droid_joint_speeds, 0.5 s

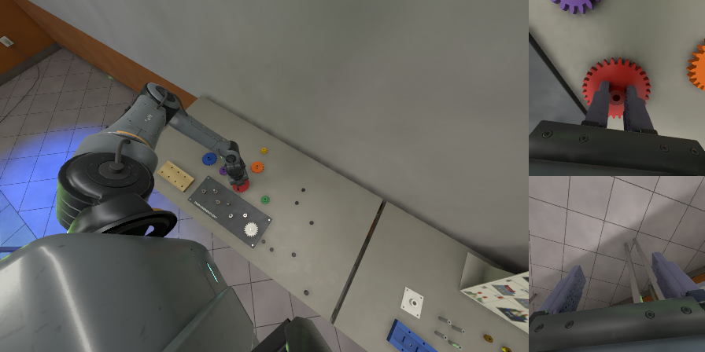R joints -37 90 -57 119 5 -28 88, 20 -440 95, 0 0 -100, 0 100 0, 94. L joints 43 62 -102 96 -36 -25 9, 269 373 24, -1 0 -100, 97 -25 0, 23. Torso joints 622. Base. Head 54 69. Camera 193 45 929, 21 29 -93, 81 -59 0

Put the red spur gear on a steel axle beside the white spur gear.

[0.00, 0.00, 0.00, 0.00, 0.00, 0.00, 0.00, 0.00, 0.09, 0.17, 0.08, 0.38, -0.23, -0.14, 0.19, 1.00, 0.000, 0.000, 0.000, 0.000, 0.00, 0.00]
